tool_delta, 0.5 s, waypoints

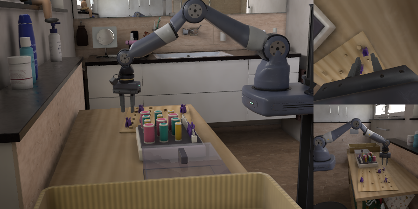R -136 391 1576, 0 100 0, -96 0 28, 32. Base. Camera 1256, -1 23 97, 100 3 0

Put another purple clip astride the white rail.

R502499541500500502500 B500500500
